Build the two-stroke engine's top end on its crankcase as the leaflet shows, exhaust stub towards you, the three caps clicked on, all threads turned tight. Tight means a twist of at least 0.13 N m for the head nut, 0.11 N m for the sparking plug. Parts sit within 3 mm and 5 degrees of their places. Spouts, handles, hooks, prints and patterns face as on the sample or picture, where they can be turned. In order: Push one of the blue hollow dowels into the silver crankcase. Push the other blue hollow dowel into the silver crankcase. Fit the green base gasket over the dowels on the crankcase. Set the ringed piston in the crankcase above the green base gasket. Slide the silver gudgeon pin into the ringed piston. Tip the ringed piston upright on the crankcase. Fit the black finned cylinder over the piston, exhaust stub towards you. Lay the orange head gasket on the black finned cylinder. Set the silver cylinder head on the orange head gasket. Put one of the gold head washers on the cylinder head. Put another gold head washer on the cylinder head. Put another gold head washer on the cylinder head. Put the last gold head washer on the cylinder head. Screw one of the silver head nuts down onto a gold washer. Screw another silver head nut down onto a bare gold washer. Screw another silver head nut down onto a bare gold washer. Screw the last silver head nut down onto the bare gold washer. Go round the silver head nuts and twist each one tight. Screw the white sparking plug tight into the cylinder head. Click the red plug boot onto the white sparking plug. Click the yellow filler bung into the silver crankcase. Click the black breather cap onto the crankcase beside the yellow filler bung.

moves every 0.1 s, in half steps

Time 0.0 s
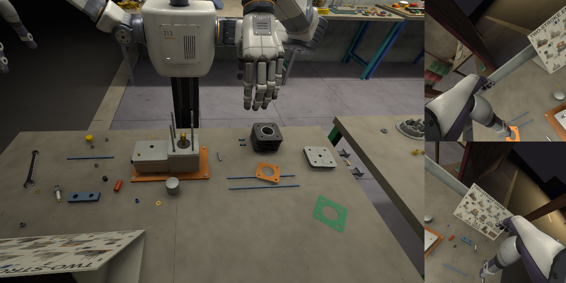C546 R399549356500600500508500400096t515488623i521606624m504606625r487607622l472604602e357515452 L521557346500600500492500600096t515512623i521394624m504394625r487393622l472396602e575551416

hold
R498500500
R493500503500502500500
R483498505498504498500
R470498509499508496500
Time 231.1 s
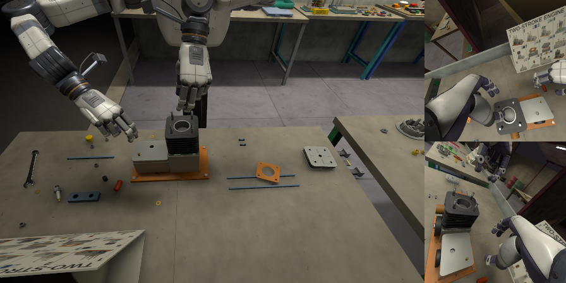C546 R441600353521598497580481444051t515513625i524580626m506580626r490540566l479540560e358552429 L484575362471595510472481594040t515481625i523425626m506426625r490460567l479461560e569511409

R441424520490520512500 L533526573494484513500e551508520
R455440514490516510500 L533558575496486511500e546520515
R479474506 L531570573498488510500
R494496499 L531570573499488508500
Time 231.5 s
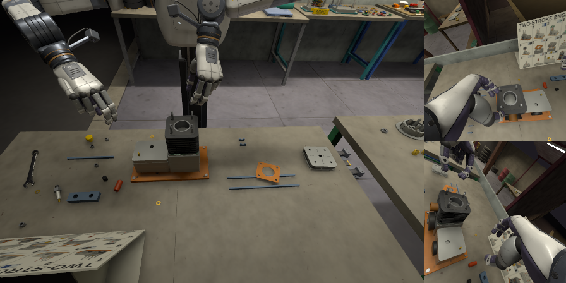C546 R432588356513598488575482436051t515513625i524580626m506580626r490540566l479540560e353546437 L490582376463593503464482592040t515481625i523425626m506426625r490460566l479461560e579514412

L533568573497488508500
L530572569496488509500
L527578562496488509500e519562497
L520588546496486509500
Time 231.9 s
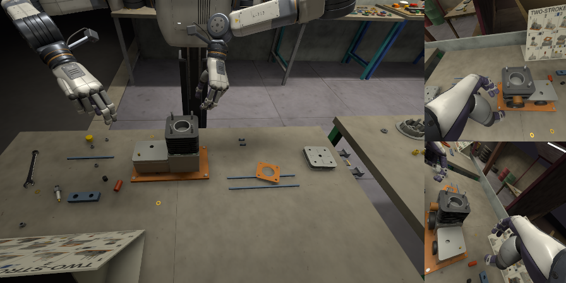C546 R431588356513599489575483436051t515513625i524580626m506580626r490540566l479540560e353546437 L496597391456590497457482589040t515481625i523425626m506426625r490460566l479461560e585526412

Re500502500 L509598526496486509500e509612498
L498596502497490508500e509632506
L484584479497492506500e495612505
L480558476e487574502
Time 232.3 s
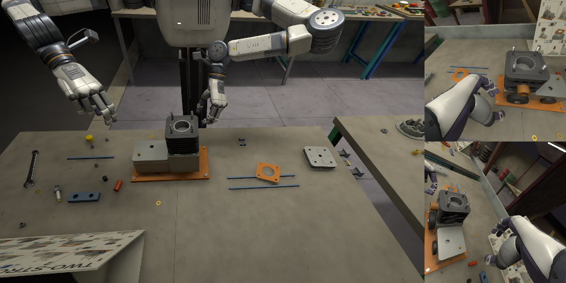C546 R432588356513599489575483437051t515513625i524580626m506580626r490540566l479540560e353546437 L497619394451587490450481585040t515481625i523425626m506426625r490460566l479461560e586549413

L488526488498498502500
L496506497
hold
hold
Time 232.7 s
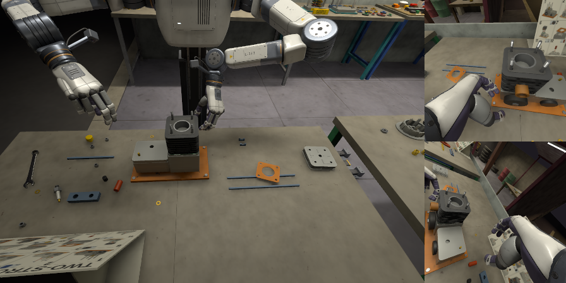C546 R431588356513599489575483437051t515513625i524580626m506580626r490540566l479540560e353547437 L495622392451586489450482585040t515481625i523425626m506426625r490460566l479461560e585554413

L497500495
L493500493
L493498493
L495500493
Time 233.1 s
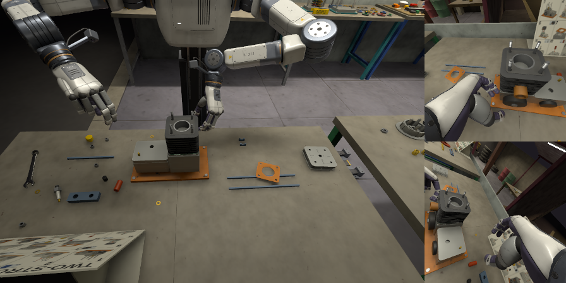C546 R431588356513599489575483437051t515513625i524580626m506580626r490540566l479540560e353547437 L494622391451586489450482585040t515481625i523425626m506426625r490460566l479461560e584554412

L495500493
L495500495
L495500495i501499500
L493502493
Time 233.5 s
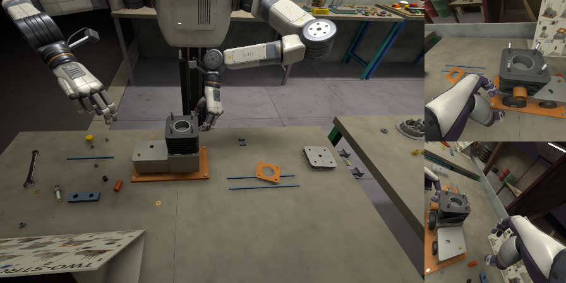C546 R432588356513599489575483437051t515513625i524580626m506580626r490540566l479540560e353547437 L494622390451586489449482584039t515481625i522427625m506426625r490460566l479461560e583554412

L491502492i502498500
L489500492i503496500
hold
Li504495501
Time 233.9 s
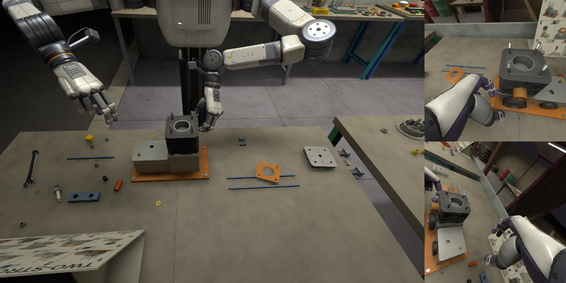C546 R432588356513599489575483437051t515513625i524580626m506580626r490540566l479540560e353547437 L494622390451587489449482584039t515481625i522429624m506426625r490460566l479461560e583554412

Li504494502
hold
Li504493502
L490500490i504493501
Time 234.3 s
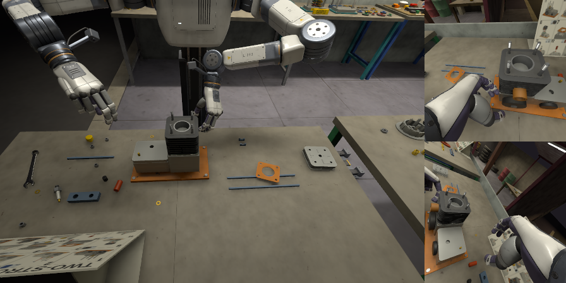C546 R432588356513599489575483437051t515513625i524580626m506580626r490540566l479540560e353547437 L493622390451587489449482584039t515481625i523428625m506426625r490460566l479461560e583554411

Li505493501
L488498488i505492501
L486498487
L484498485i506491501
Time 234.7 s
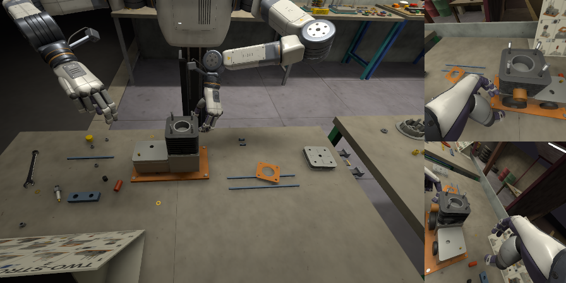C546 R432587356513599489575483437051t515513625i524580626m506580626r490540566l479540560e353547437 L494623390452587489448482584039t515481625i523429625m506426625r490460566l479461560e582554411

Li506490501
L483498485
L481500482i507488501
Li507487501
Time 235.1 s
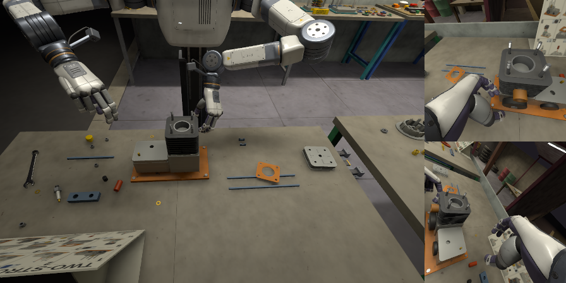C546 R432587356513599488575483437051t515513625i524580626m506580626r490540566l479540560e353547437 L494623389452587489448482583038t515481625i522430625m506426625r490460566l479461560e582554411

hold
Li508485501
Li508484501
Li509483501
L484498487i509483501
L486500489i509482501
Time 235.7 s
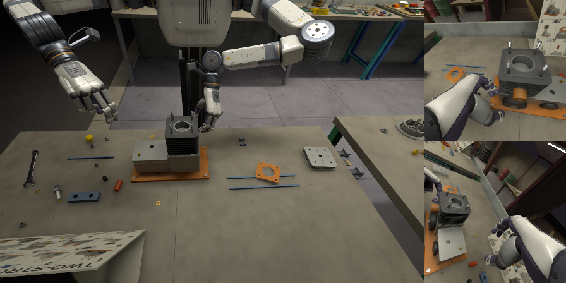C546 R432587356513599488575483437051t515513625i524580626m506580626r490540566l479540560e353547437 L493623390452587489448482583039t515481625i523428624m506426625r490460566l479461560e582555411

L490500490i509482501
L491500492i509483501
L493500493i509483501
L495502495
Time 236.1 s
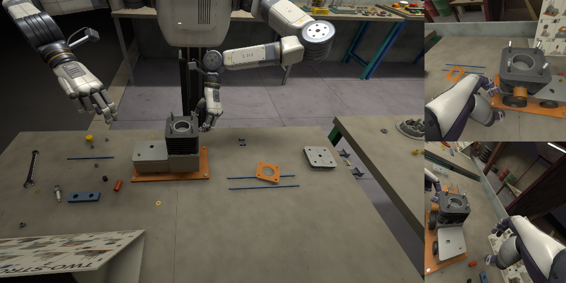C546 R432588356513599489575483437051t515513625i524580626m506580626r490540566l479540560e353547437 L494623391451587489449482584040t515481625i525426625m506426625r490460566l479461560e583555412

L497502495i507484501e502494500
L500500498
L504498501
L508498503i505488500
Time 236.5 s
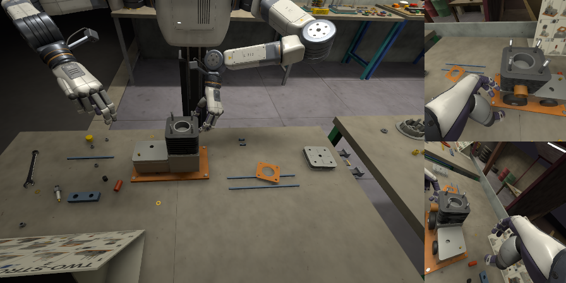C546 R431588356513599489575483437051t515513625i524580626m506580626r490540566l479540560e353546437 L494623391451586489449482584046t515481625i531414626m506426625r490460566l479461560e584555412

L508498503i500496500
Li493511500
Li493513499
Li496510499
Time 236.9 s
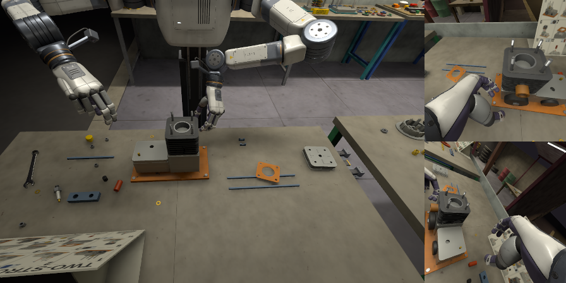C546 R432588356513599489575483437051t515513625i524580626m506580626r490540566l479540560e353546437 L495623392451586489450482585041t515481625i525423626m506426625r490460566l479461560e585554413

L506500501500502498500t500507500i499497499m500493500
L532496502499508494500t500517500i499485500m500483500
L563492500496516489500e559462531
L580500484493524484500e568454541
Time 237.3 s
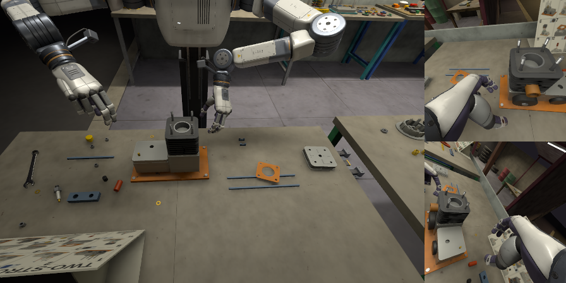C546 R431588356513599489575483437051t515513625i524580626m506580626r490540566l479540560e353546437 L504622392455589491456486589071t515496625i523410626m506410625r490460566l479461560e591551416

R502500500500502500500 L582514466491528480500e559460542
R500500500 L582522452492532478500e549466542
L578524451492532478500e544468539
L580522452491532480500e543484545
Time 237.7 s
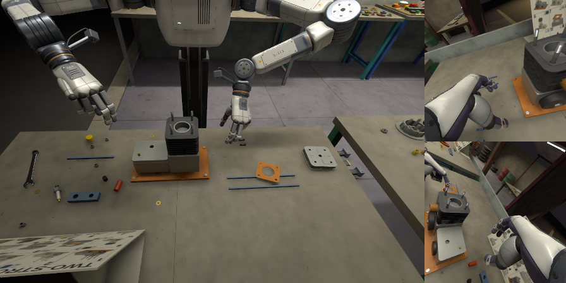C546 R431588356513598489575483436051t515513625i524580626m506580626r490540566l479540560e353546437 L521627383468594495476497597074t515498625i523409626m506409625r490460566l479461560e602543425

R500500500 L580522454491530480500e542496546
L582522454490530478500e540508548
L580522454490532478500e528506538
L580526454492532478500e526506535
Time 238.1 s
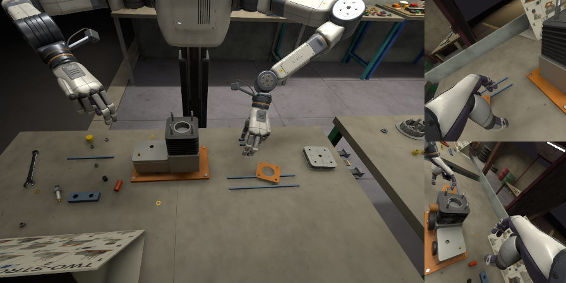C546 R432588356513599489575483436051t515513625i524580626m506580626r490540566l479540560e353546437 L539632373481598494500506600074t515498625i523409626m506409625r490460566l479461560e610543434

L580522454492532478500e518500526
L580522454490532478500e514500521
L577526455490530480500e506498509
L566540461493526482500e498506498
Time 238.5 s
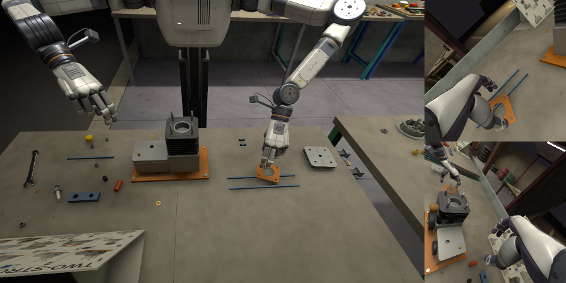C546 R432588356513599489575483436051t515513625i524580626m506580626r490540566l479540560e353546437 L556637363495599491523510597074t515498625i523409626m506409625r490460566l479461560e613543438

L551548469494520487500e493520493
L527536485498510491500e495518495
L509512496e498504498
L500500500498500500500
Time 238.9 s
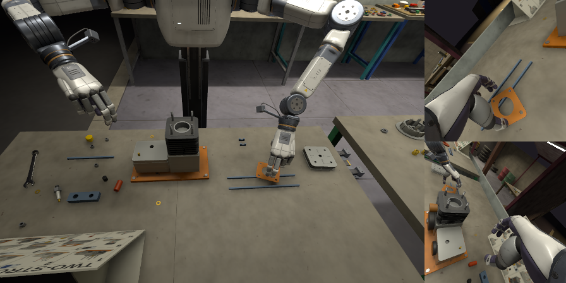C546 R432588356513599489575483436051t515513625i524580626m506580626r490540566l479540560e353546437 L561643360499599489530510595074t515498625i523409626m506409625r490460566l479461560e611546437

hold
hold
L500514500
L500528502
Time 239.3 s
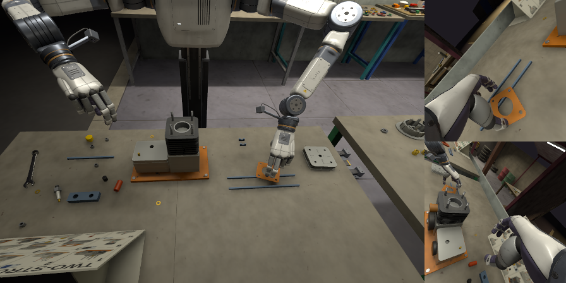C546 R432588356513599489575483436051t515513625i524580626m506580626r490540566l479540560e353547437 L561645360499599489530511595074t515498625i523409626m506409625r490460566l479461560e612547437

L500532502
L500526500498500500500
L498522500
L500518500
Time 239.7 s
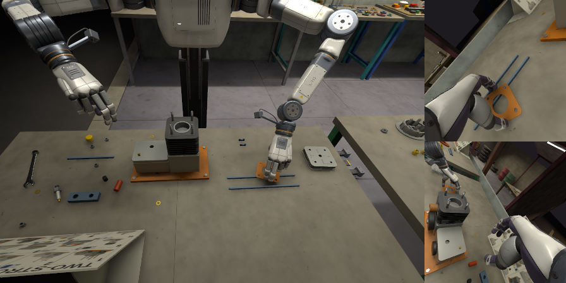C546 R432588356513599489575483436051t515513625i524580626m506580626r490540566l479540560e353547437 L561651360499599488530512595074t515498625i523409626m506409625r490460566l479461560e611552437

hold
L500504500
Lt500499500
hold
Lt501495500i500504500m500505500
hold
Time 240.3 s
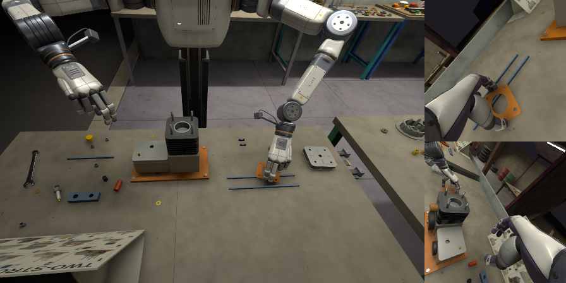C546 R431588356513599489575483436051t515513625i524580626m506580626r490540566l479540560e353547437 L561651360499599488530512595073t515498624i523410625m506410625r490460566l479461560e611553437

Lt500495500i500504500m500505500
Lt500495500i500505500m500505500
Lt500495500m500501500
Lt500494500i500505500
Lt500499500i501500500
Lt500495500i500502500m500503500r500500499l500500499
Lt501490500i500505500m500505500r500500497l501500498
Lt501488500i500506500m500506500l501500497
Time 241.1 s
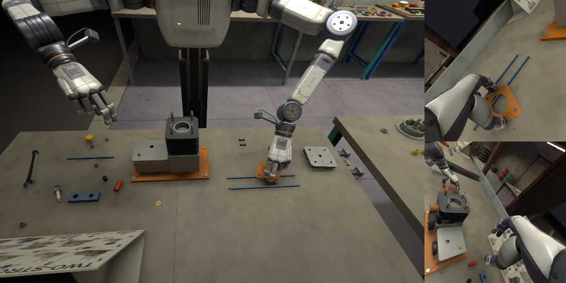C546 R431588356513598489575483436051t515513625i524580626m506580626r490540566l479540560e353547437 L561651360499599488530512595066t515494624i524415625m506412625r490460564l479461558e611553437

Lr500500497
Lr500500497l501499497
Lr500500497
hold
Lr500500497l500500498
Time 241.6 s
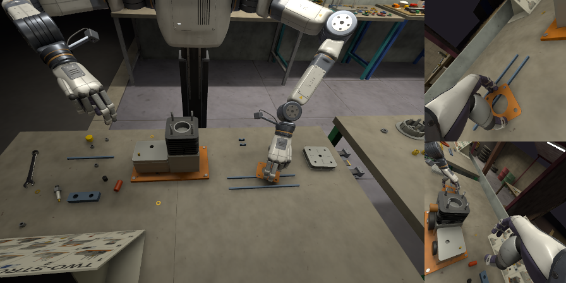C546 R431588356513598489575483436051t515513625i524580626m506580626r490540566l479540560e353547437 L561651360499599488530512595066t515495624i524415626m507412625r490460561l479460554e611553437

hold
L500494502
L498480502502502500500r500499498l500499498
L484456501502508500500
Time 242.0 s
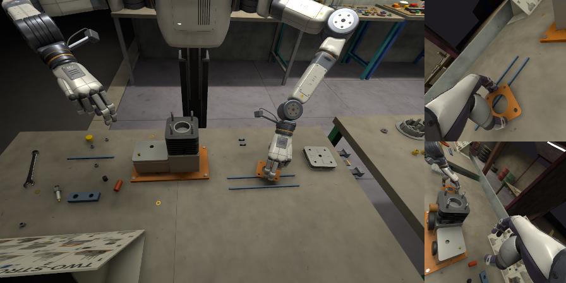C546 R432588356513599489575483436051t515513625i524580626m506580626r490540566l479540560e353547437 L561649360499599488531512594066t515495624i524415626m507412626r490460558l479460552e611552437

L465440504502516500500
L442428506502526498500r500499499l500499499
Re500498500 L428422507502532498500e481426470
L424420506502534498500e477426471
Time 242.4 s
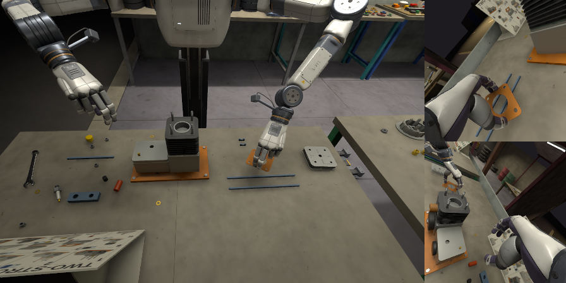C546 R431588356513599489575483436051t515513625i524580626m506580626r490540566l479540560e353547437 L548633362497599490549510587066t515495624i524415626m507412626r490459557l478459551e609538433

L421420508504536499500r499499499e466422465
L421420508505536497500e456412463
L423424508504534499500e442404461
L440440507504526499500e439412466
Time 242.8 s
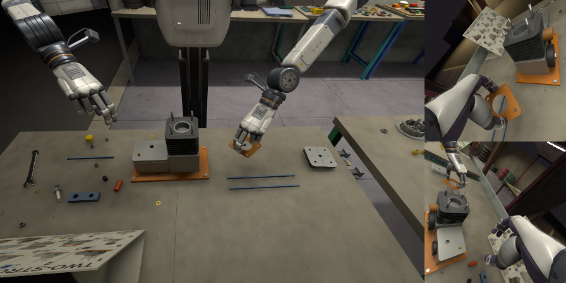C546 R432588356513599489575483436051t515513625i524580626m506580626r490540566l479540560e353546437 L534618363497600493567507574066t515495624i524415626m507412626r490458556l478458551e601521426

L459456503502518498500e449430478
L469468504502514498500e464454487
L469470504502514500500e477474492
L465468504502516500500e504504501
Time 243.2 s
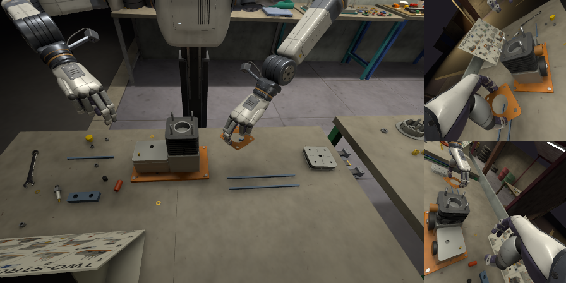C546 R432588356513599489575483436051t515513625i524580626m506580626r490540566l479540560e353546437 L525609364497600495577506564066t515495624i524415626m507412626r490458556l478458551e593510423

L448450505502522500500e527540507
L431430508504530499500e526548503
L423420508504536499500e502528490
L421420508502536498500
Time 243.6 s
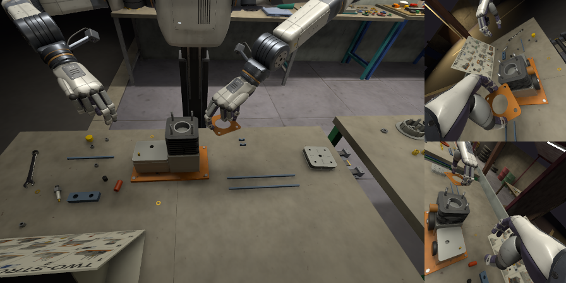C546 R432588356513599489575483436051t515513625i524580626m506580626r490540566l479540560e353546437 L513597365497600497587504549066t515495624i524415626m507412626r490458556l478458551e595516422

L415426509502536498500
L413440508504536499500
L407472509504538499500e436514451
L407508509504536499500e424522447
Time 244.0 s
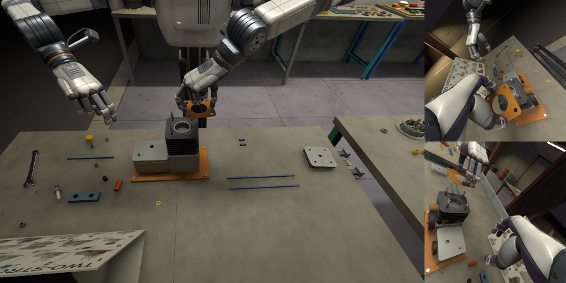C546 R432588356513599489575483436051t515513625i524580626m506580626r490540566l479540560e353546437 L492585368498600501598501520066t515495624i524415626m507412626r490458556l478458551e585518414

L419536507502528498500
L442544506502520500500
L473530503500510500500
hold
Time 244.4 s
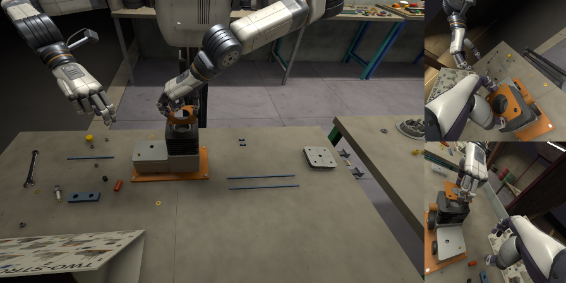C546 R431588356513599489575483436051t515513625i524580626m506580626r490540566l479540560e353546437 L482592368499600502600500507066t515495624i524415626m507412626r490458556l478458551e574524407

L500500500
hold
L500502500
L500508500498498502500
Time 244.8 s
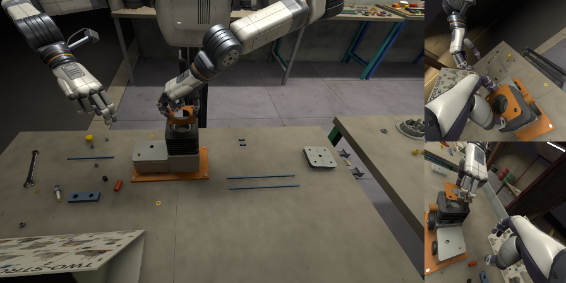C546 R432588356513599489575483436051t515513625i524580626m506580626r490540566l479540560e353546437 L482592369499600502600501508066t515495624i524415626m507412626r490458556l478458551e574524407

L498514500495498503500
L498514502
L500512502496500501500
L500508500
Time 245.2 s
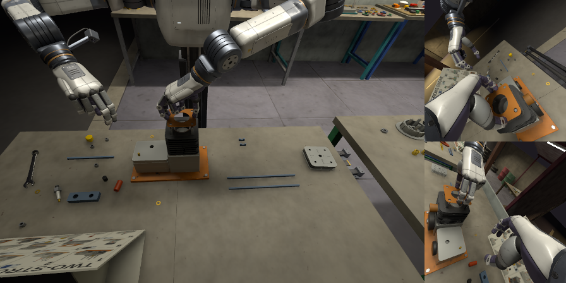C546 R432588356513599489575483436051t515513625i524580626m506580626r490540566l479540560e353546437 L481595369498600499600502508066t515495624i524415626m507412626r490458556l478458551e575525407

L500506500
L500508500
L500508500
L500506500
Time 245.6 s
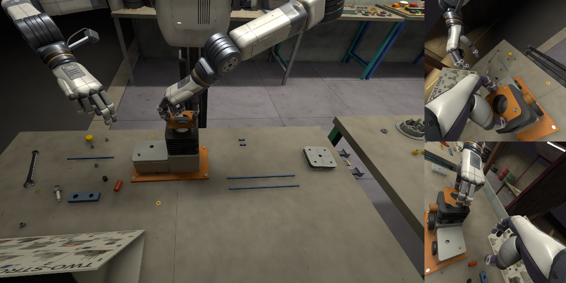C546 R431588356513599489575483436051t515513625i524580626m506580626r490540566l479540560e353546437 L481597369498600498600503509066t515495624i524415626m507412626r490458556l478458551e575526407

hold
L500500500
hold
L500500500
L500510500
L500522500502500498500
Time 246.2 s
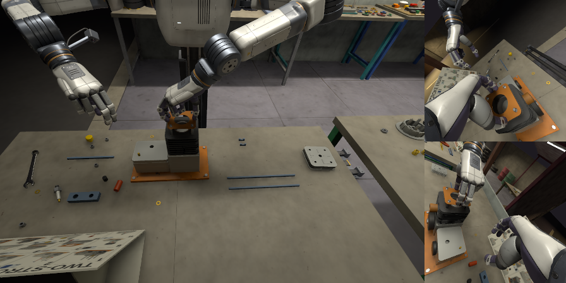C546 R431588356513599489575483436051t515513625i524580626m506580626r490540566l479540560e353546437 L481597369498600498600503509066t515495624i524415626m507412626r490458556l478458551e575527407

L498526500
L498526498502500500500e494508497
L500520498e496510497
L500516500e496510497
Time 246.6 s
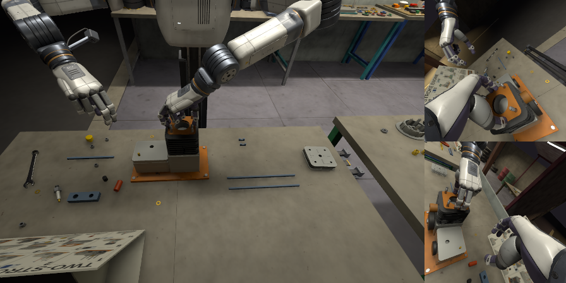C546 R431588356513599489575483436051t515513625i524580626m506580626r490540566l479540560e353546437 L481603368498600500600502508066t515495624i524415626m507412626r490458556l478458551e574529406

hold
hold
hold
L502500500r500499500
Lt501491500i499503500m500504499r500500501l500501501
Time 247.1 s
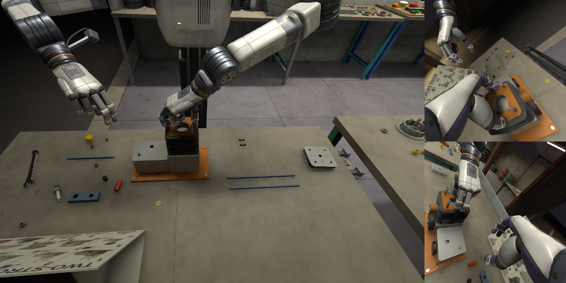C546 R431588356513599489575483436051t515513625i524580626m506580626r490540566l479540560e353546437 L481604368498600500600502509066t515495624i524415626m507412626r490458556l478458551e574530406

Lt500498501i500498500m499500500r500501506l501502505
Lt500502500i500495500m500497500l501503506
Lt500504500i500494500r500501508l501501506
Lt500505500l500500504
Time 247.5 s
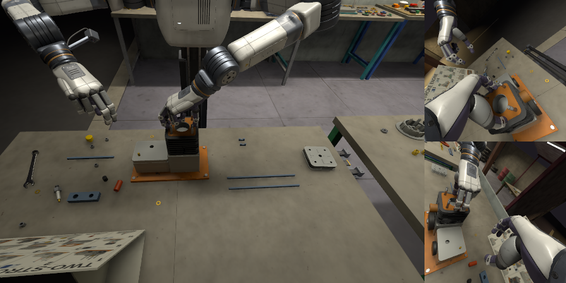C546 R432588356513599489575483436051t515513625i524580626m506580626r490540566l479540560e353546437 L481604368498600500600502509070t515495625i524411626m506410626r490459563l479461557e574530406

Lt500502500r500501503
hold
hold
L500480500
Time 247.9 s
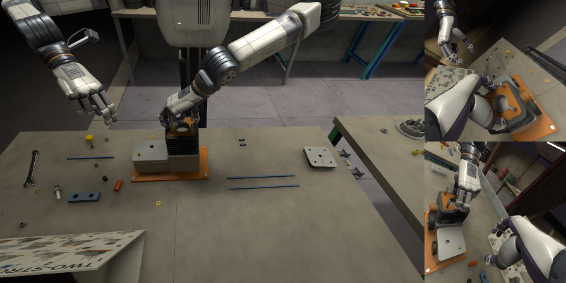C546 R432588356513599489575483436051t515513625i524580626m506580626r490540566l479540560e353546437 L481604368498600500600502509072t515497625i524410626m507409626r490460566l478461559e574530406

L500460500
L500448500
L500450500
L500470500
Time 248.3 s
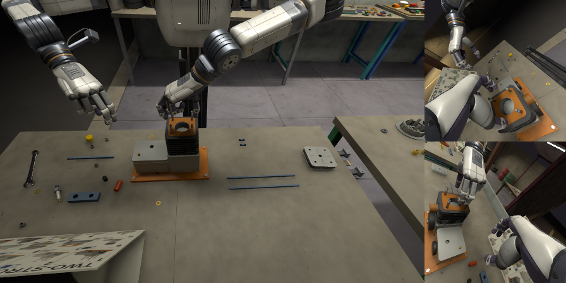C546 R431588356513599489575483436051t515513625i524580626m506580626r490540566l479540560e353546437 L481594368498600500600502509072t515497625i524410626m507409626r490460566l478461559e575526407

L498490500e498486502
Le496492499
hold
Li500499500
Lt500505499i500493498m500497499r500500501
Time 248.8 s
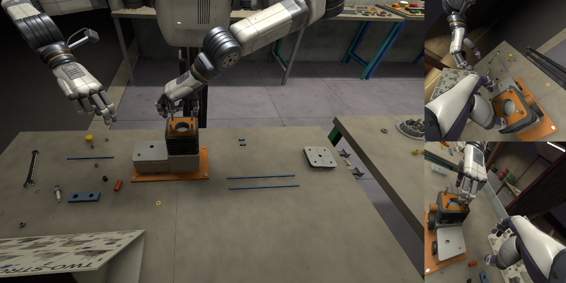C546 R431588356513599489575483436051t515513625i524580626m506580626r490540566l479540560e353546437 L481593368498600500600502509073t515497625i524409626m507409626r490460566l478461559e575524407

Lt499518497i499480494m499486497r500500512l501501507
Lt499529491i498471489m498474492r497477541l499495528
Lt501531484i498473486m498468485r497433544l495461544
Lt500521485i498481487m498478488r496419524l488422522
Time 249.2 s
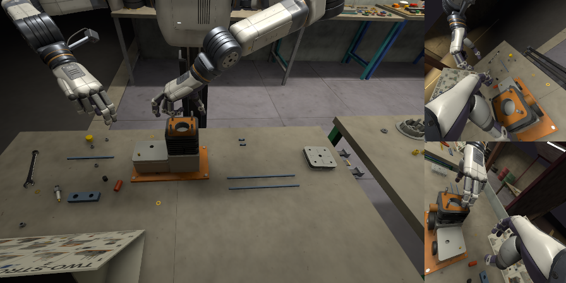C546 R431588356513599489575483436051t515513625i524580626m506580626r490540566l479540560e353546437 L481593368498600500600502509096t514525617i522380615m505383617r487435609l476453592e575524407

Li499490492m499486491r501442499l493422493
Lt500506494l500458481
Lt501502498m500497498r501487493l502490491
L508498501500498500500t501496504i500505505m500506505r500500503l503506505
